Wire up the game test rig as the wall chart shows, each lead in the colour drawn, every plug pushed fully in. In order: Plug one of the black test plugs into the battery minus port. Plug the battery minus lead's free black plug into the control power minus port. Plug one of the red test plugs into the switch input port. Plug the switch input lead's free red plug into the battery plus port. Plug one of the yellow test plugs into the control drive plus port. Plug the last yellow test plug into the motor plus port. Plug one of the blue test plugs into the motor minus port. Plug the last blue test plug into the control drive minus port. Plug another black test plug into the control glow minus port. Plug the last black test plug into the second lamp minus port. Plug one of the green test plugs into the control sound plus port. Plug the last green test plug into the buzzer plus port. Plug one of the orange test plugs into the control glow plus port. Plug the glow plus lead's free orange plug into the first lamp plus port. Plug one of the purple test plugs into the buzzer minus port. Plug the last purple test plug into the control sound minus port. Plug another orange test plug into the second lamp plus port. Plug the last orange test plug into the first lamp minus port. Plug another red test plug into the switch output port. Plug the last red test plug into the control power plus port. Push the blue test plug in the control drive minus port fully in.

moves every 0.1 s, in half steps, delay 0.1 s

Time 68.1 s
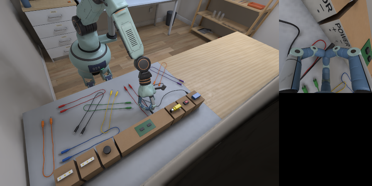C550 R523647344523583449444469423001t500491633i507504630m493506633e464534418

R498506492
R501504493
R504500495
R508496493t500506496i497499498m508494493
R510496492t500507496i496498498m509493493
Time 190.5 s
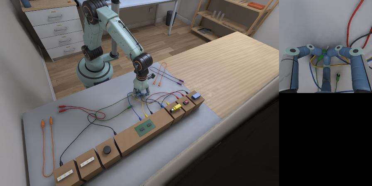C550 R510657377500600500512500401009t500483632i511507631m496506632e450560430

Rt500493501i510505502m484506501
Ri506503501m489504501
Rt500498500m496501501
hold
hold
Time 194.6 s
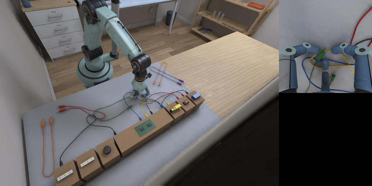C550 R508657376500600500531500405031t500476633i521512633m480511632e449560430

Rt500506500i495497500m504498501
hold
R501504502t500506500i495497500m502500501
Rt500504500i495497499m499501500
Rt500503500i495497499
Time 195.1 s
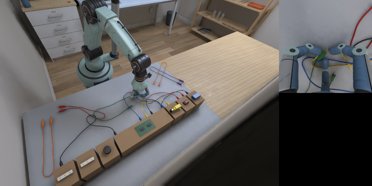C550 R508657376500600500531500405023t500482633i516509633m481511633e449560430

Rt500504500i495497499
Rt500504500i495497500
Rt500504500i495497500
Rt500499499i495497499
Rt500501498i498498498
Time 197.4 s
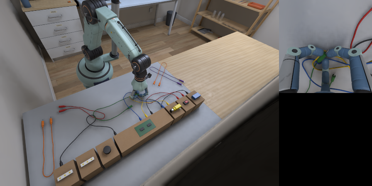C550 R508658376500600500531500405013t500486632i508507632m483510631e449560430

R503492501
R512488509
R521486518
R526492522
R526498522
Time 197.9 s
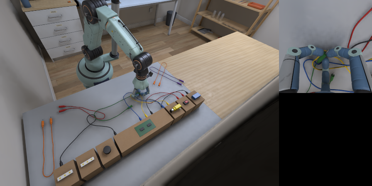C550 R511656378500600500531500405013t500486632i508507632m484509631e450559431

R524504523
R524510523t500503498m501499499
R516512516t500503499i499493498
R506510506i499496499m501499500
Rt500502500i500498500m500499501
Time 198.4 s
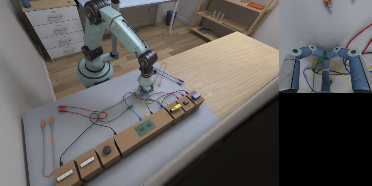C550 R517657383500600500532500405010t500488632i506506631m484510630e452560431

Rt500502499
Ri499497499
hold
hold
Rt500499500i503499500m499499500
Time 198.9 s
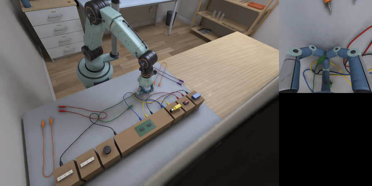C550 R517657384500600500532500405010t500488632i506506632m485510631e452560431

Rt500493501i509503501m497501501
Rt500489501i513506501m495501502
Ri512506501m495502502
Rt500495500
Rm497501501
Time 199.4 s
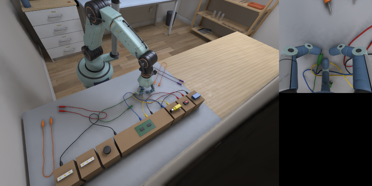C550 R517657384500600500532500405026t500478633i517510633m482511632e452560431

Rm497501501
hold
Rm497501501
R500500500
R500498500
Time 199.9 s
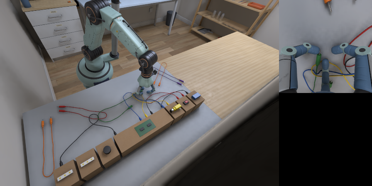C550 R517657384500600500531500405031t500477633i521512633m480511632e452560431

R500494500m498501501
R500486500
R497480499501498497500m501500500
R487478498500486488500
R476480495501474477500
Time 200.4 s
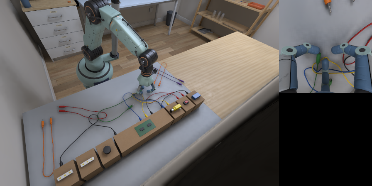C550 R517655384501600500532500405032t500477633i521512633m478512633e451560432

R471480493501468469500
R471480493501466469500
R472480495502466471500
R472482495502466471500
R471482493501464469500
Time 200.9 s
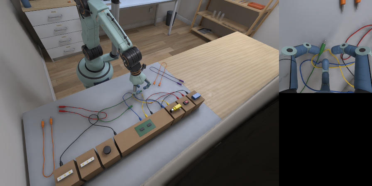C550 R510648382528596506558488420032t500477633i521512633m479512633e438553438

R476482493501466472500
R484490495502480483500
hold
hold
hold
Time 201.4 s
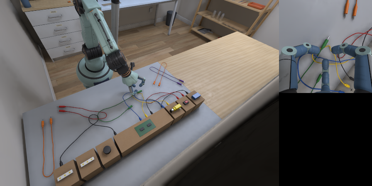C550 R506646381542590514569478431032t500477633i521512633m479512633e436553439

R503510496496476505500t500501500i499499500m501499500
R504520491493454508500t500504498i494497497m506497497
R505526488494448510500t500503500i497498500m503498500
R504526491496450509500t500505497i493496496m507496496
R505528497497468506500t500501501i500500501m500500501
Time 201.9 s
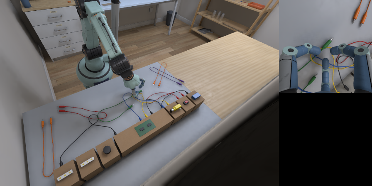C550 R506649380533592521586480453024t500479632i517510632m483510632e441556433

R509530504t500503498i495497497m505497497
R507524508t500499501i502502502m498501502
R505516504
R503510501
R501506502t500499501i502501501
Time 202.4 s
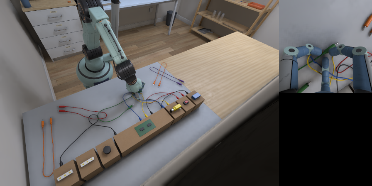C550 R508656381527593524592482466022t500481632i516510632m484509632e444559428

R501504502
hold
hold
R499502503t500505500i497498501m504498500
R498504505
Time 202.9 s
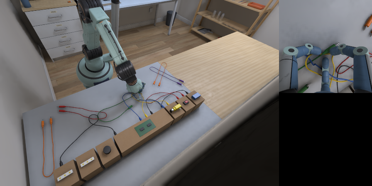C550 R508656381527593524592482466023t500480632i517510632m483510632e444559428

Rt500505500i497498501m504498500
R498506501t500504500i497497501m504497500
Rt500504500i496498501m504497500
Rt500504500m504497500
Rt500504500m504498500
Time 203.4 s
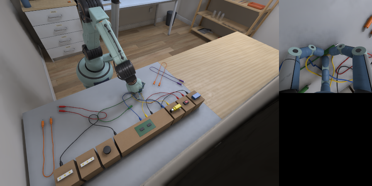C550 R508656382527593524592482466012t500488632i515509632m489506633e444558429

Rt500499500i496497500m505498500
Rm500500499
Rt500503498i497498498m503498497
Rt500505498i495498498m505497496
hold
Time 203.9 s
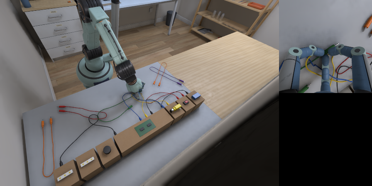C550 R508656381527593524592482466009t500488633i513507631m492505633e444558429

Rt500504498
hold
hold
hold
R500500500
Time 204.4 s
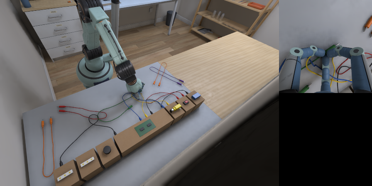C550 R507657381527593524592482466005t500490633i510506629m492505633e444558429

R500496500
R500488500i500500501m504497497
R500478500i501500501
R500470500
R500466500
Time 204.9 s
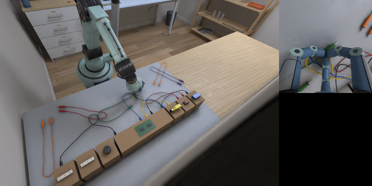C550 R507653381527593524592482466004t500490633i510506630m493506633e444558430

R501464502
R500468500
R500480500
hold
hold
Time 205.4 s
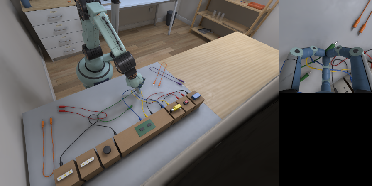C550 R507646381527593524592482466004t500490633i510506630m493506633e442556432

hold
hold
R492478490499510503500t500505497i498499499m506495495
R484456479498524505500i498498499
R476458461498544505500
R474472441497564506500i498498499m507494494
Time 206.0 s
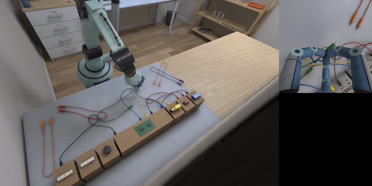C550 R504639377528594518585484450003t500491633i508505629m493506633e440555434

R476486433497574506500i499500500
R479494434495578503500t500506496i499500500m507493493
R483500436495578498500i498500499m508492492
R485504440497576495500t500507495
R486508439497576490500m508491492
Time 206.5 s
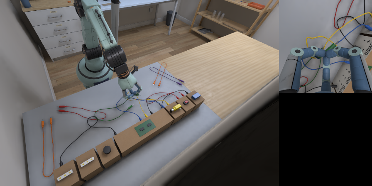C550 R499638358531595494532484407002t500492632i508505629m493507633e438554435

R488512438498576488500i497498498m509492492
R493516438497574483500
R495520434498574480500
R499524436497566479500
R505524442498554480500
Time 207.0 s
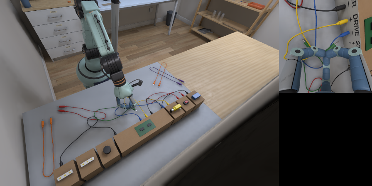C550 R497642340533590471463484408002t500492632i507504628m493507633e439556431

R510524456498536485500
R512522468498518492500
R507514484498508497500t500506496i498499499m508493493
R503504494t500505497i499500500m506493495
hold
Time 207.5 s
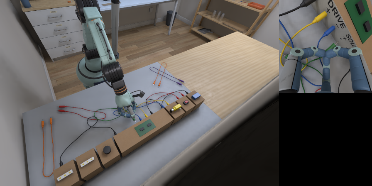C550 R499646332533587464446487417002t500492632i507504629m493507633e441559427

hold
R508500493507504505500m507493494
R514500488512506509500
R509504488510504506500
R501506490504502503500
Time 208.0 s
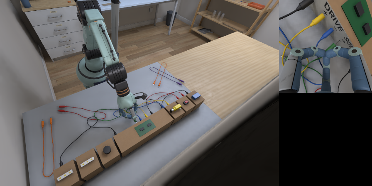C550 R501647331529590468444489418002t500492633i508504629m493507633e443560424

R498508492
R499510494
R497508495
R499506494
R502502495
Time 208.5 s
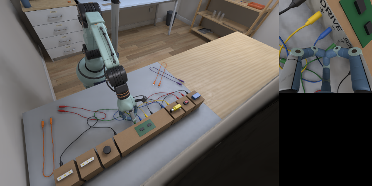C550 R500649329528591469444489418002t500492633i508504629m493507633e444562421

R506498494
R508496493
R508496493
Rt500506496i497499499m508493493
Rt500507495i497498498m509492492
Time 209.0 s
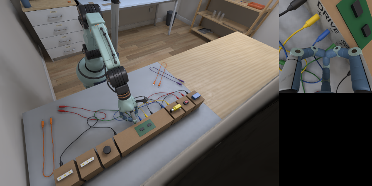C550 R502648328528591469444489418002t500492633i508504629m493506633e445563420

R501500497t500508495i496498498m510492492
hold
R501500497499500498500t500509494i494497497m512491490
R503500496489500492500t500515489i488493490m518487482
R504500495479500487500t500517486i485491486m522485477
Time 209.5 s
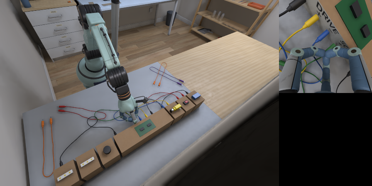C550 R502648328530589466443488418001t500492633i506503629m493506634e444562421

R504500495475500484500t500518486i485492486
R505500493474500482500
R506500490474500482500
R505500488475500484500
R505500488485500490500i485491486
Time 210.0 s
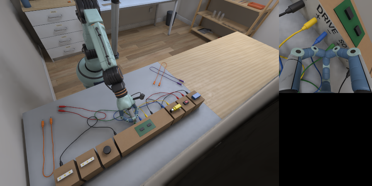C550 R503648326543574448441479422000t500493633i506504629m493506634e441559426

R503500489
R508498489497500499500
R508498489
R506498490
R503498494
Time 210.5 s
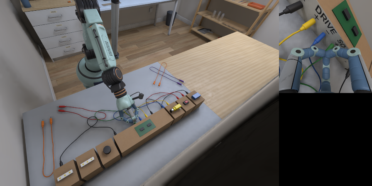C550 R503648326544572446441478422000t500492633i506503629m493506634e441559426

R502500495
hold
hold
R501498497
R500498500t500511490i490495491m516489484
R499498503t500498497i502501499m501497494
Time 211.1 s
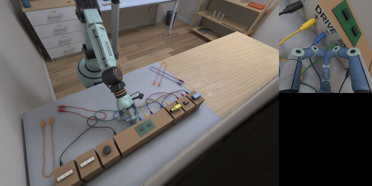C550 R503648326544572446441478423000t500492633i506503629m493506634e441558427

R497498506t500488501i510506503m491503498
R492496511t500487502i511507504m488504500
R490492515t500488502m489505502
R484482520502496503500t500492499m495503501
R476470527504490511500t500499499m499501500
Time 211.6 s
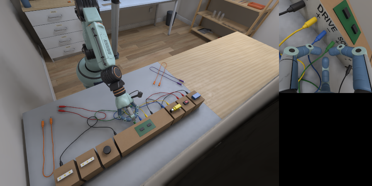C550 R501647329544572446441478422024t500479633i516510633m483510633e439556430

R466462530507474526500t500502500
R458456531513458541500t500503500
R448456527520448548500
R447458525524444546500
R450462521524446539500
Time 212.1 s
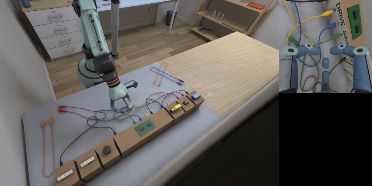C550 R490636337534589469478475406025t500480633i517510633m483510632e436555433

R452466520522452531500
R459476516515468519500
R468484513509482509500
R483492507
hold
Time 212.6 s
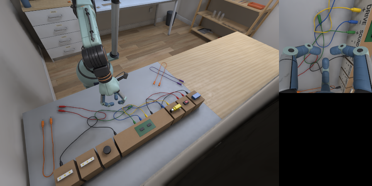C550 R479629343523597490512487402025t500480632i517510633m483510632e436556430

R500500500
hold
R497500499
R488500486500496500500
R476504474500488500500
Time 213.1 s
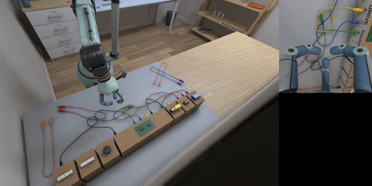C550 R478629343523597491513488402025t500480632i517510633m483510632e436556430

R465526462501468497500
R460548458502450495500
R463560459501442493500
R472562465500442491500
R480564472500446491500
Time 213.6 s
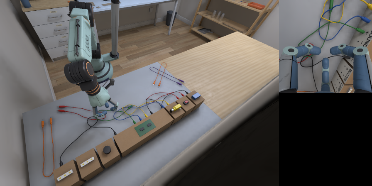C550 R470638334528596500544488411025t500480632i517510633m483510632e436562418

R488560479498456492500
R496548489497474495500
R501538497498488497500
R505530502
R510526501
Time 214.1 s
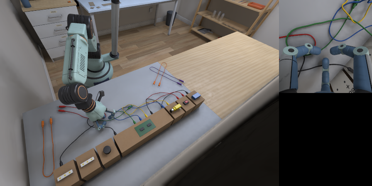C550 R467652329533594510570483431025t500480632i517510633m483510632e435570407

R510522501
R505516502
R504510503
R503508501m500499500
Rt500500501
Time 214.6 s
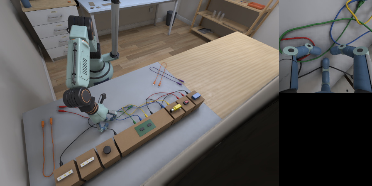C550 R469657330533594509570483431024t500480632i517510633m483511632e436571406

hold
Rt500500502
hold
Rt500504502i495497500m503497501
Rt500504501
